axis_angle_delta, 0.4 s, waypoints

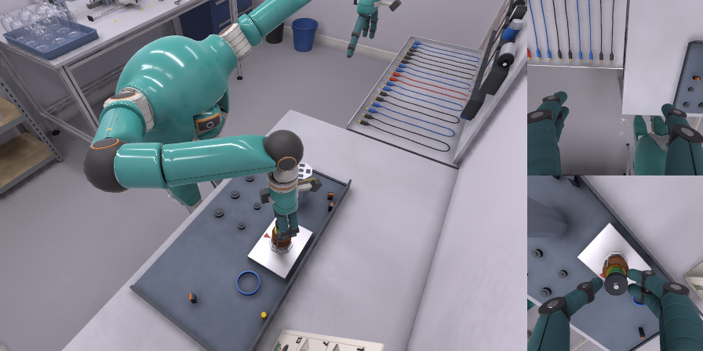R 566 -238 129, 1 0 -100, 76 -65 1, 33, tips 0 -26 146, 12 24 146, -12 25 146. L 485 348 301, 0 0 -100, 0 -100 0, 126, tips 0 75 145, 12 -74 147, -12 -74 147. Base. Camera 748 -564 728, -38 54 -76, 83 55 -2

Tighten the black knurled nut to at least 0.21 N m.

right position: -0.1 -0.2 0.1; rotation: -0.01 0.00 1.00 52.6; gripper: 3.3; thumb: 0.0 0.0 0.0; index: 0.0 0.0 0.0; middle: 0.0 0.0 0.0
left position: 0.0 0.0 0.0
base: 0.0 0.0 0.0
